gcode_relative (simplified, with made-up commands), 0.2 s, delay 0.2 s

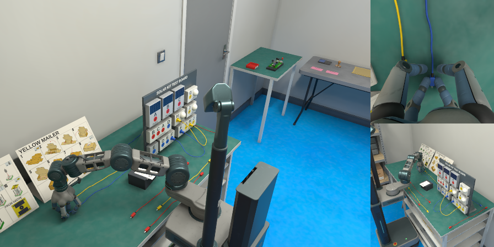R 602 385 21, 0 -1 -100, -72 69 -1, 28, tips 0 -29 157, 28 0 158, 0 19 159, -18 0 159. Base. Camera -444 914 1214, 49 -69 -53, -80 -60 4

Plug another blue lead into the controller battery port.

G91 G1 X0.1 Y-7.5 Z35.8 A5.5 B0.3 C-1.8 S13.3
